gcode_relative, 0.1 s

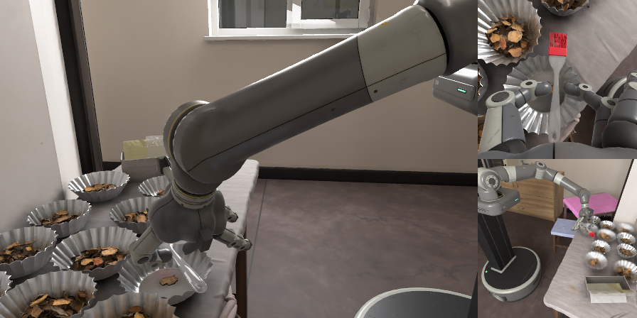R 668 303 45, 32 -41 -85, -77 -63 2, 20, tips 0 -23 158, 30 124 158, 0 20 160, -30 121 160. Camera 483 833 401, 13 -94 -32, -99 -14 -1

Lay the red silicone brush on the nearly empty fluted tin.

G91 G1 X0.1 Y0.1 Z2.4 A0.0 B0.0 C0.0 S26.8
M100 (thumb) 0.0 -2.1 0.0
M100 (middle) 0.0 1.9 0.0
